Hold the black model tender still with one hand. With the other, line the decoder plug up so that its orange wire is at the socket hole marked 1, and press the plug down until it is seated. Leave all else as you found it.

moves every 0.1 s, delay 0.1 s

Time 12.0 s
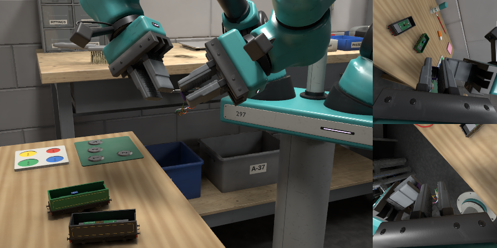C518 R492543398545575451425561525014 L500541393412544481452425545014

hold
hold
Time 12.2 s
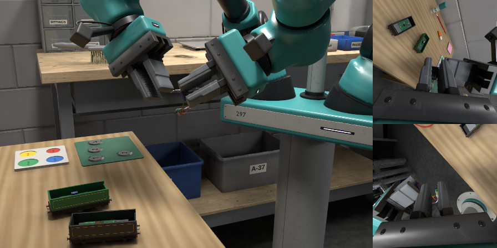C518 R492543398545575451425561525014 L500541393412544481452425545014

R504505498500498496500
R508511497501496493500
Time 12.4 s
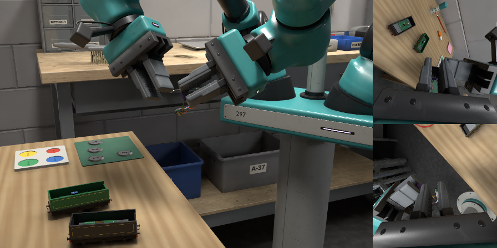C518 R492543398545575451425561525014 L500541393412544481452425545014

R510514496501495492500
R509512496500495492500
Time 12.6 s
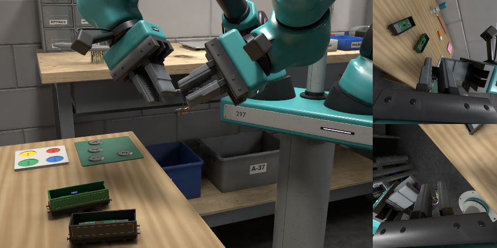C518 R493545398550573453427565523014 L500541393412545481452425546014

R507509497500497494500
R504505499500499498500
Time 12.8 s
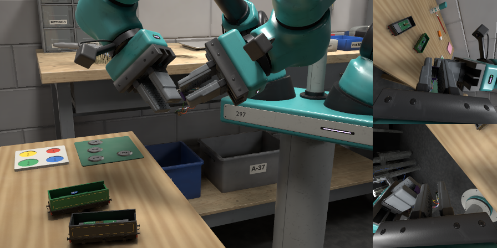C518 R495547397555570455430568521014 L500541393412544481452425546014

R502502500
hold
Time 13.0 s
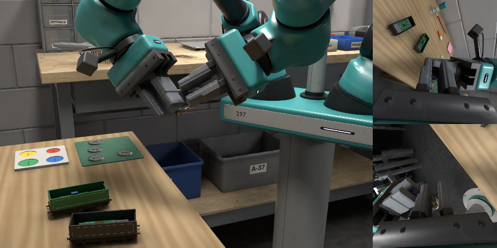C518 R496549397558569456432570520014 L500541393412544481452425546014

hold
R501501499501499501500
